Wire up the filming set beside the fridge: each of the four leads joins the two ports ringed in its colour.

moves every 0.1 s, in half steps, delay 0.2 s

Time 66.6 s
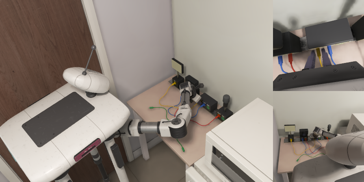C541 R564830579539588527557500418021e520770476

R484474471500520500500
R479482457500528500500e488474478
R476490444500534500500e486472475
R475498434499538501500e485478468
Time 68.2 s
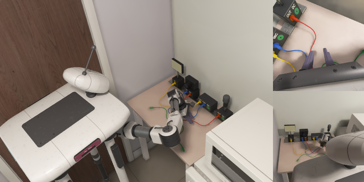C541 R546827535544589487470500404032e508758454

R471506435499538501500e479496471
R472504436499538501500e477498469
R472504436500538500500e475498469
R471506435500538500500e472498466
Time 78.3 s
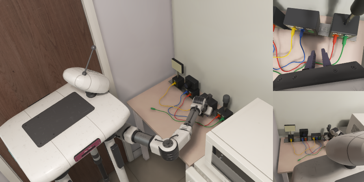C541 R568825546524589540586500449021e506773446

R425504536501462501500e501506501
R425504536500462500500
R425506536499462501500
R425506536500462503500
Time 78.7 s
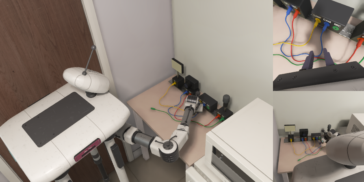C541 R551826554512589545597500475032e506776445

R425504536501462501500e511512515
R426502535500462500500e512508516
R425504533499462501500
R425506533500462503500
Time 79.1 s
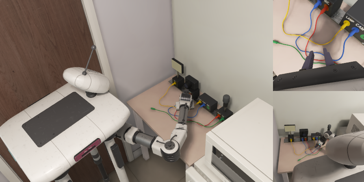C541 R535827562499589546600500503032e508779448

R425504533501462501500
R425504533500462500500e520502531
R425504533500462500500e522498536
R425504533500462500500e522502539
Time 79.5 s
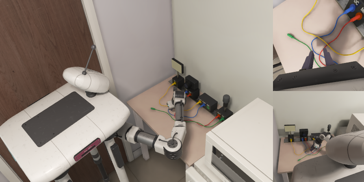C541 R519828569486589544595500530032e511782453

R426506532500462500500e522506545
R426506532499462501500e523504549
R426508532499462501500
R428512531501464501500
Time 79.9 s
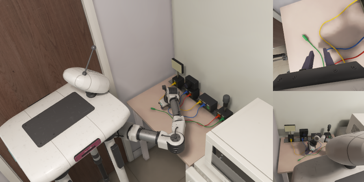C541 R503829576475589538583500556032e515782461

R435518527501466501500
R447522522500468500500e515512549
R462520515500478500500e508506533
R480514508500488500500
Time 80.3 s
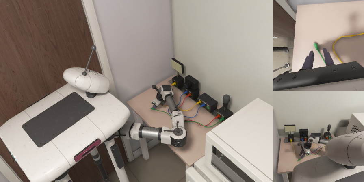C541 R489832582465589530565500576032e520785473

hold
R500504500
hold
R500500500
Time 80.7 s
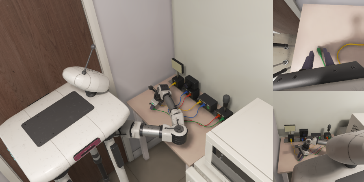C541 R485835583463589527559500581032e521786478

R500502500
R501514501
R503524503500502500500
R501524501
R500518500500502500468
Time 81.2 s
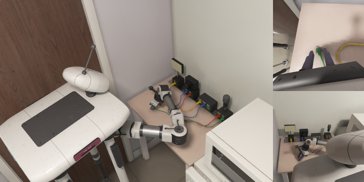C541 R485837583463589527559500581032e521787478

R501512499
hold
R500502500
hold
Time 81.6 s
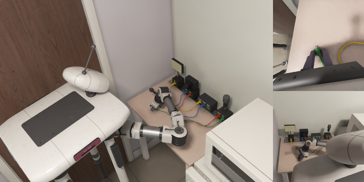C541 R485840584464589528560500580019e521789478

hold
R507488499500506500500
R516474497500512500500
R530466492500524500500e494474473
R540466488500534500500
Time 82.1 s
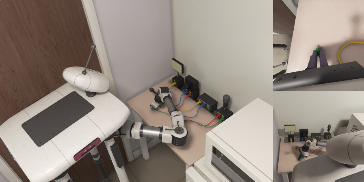C541 R486839583464589528561500579010e521789477

R549472485500538500500
R552480483500536500500
R556486481500536500500
R556490481499538499500e486484464
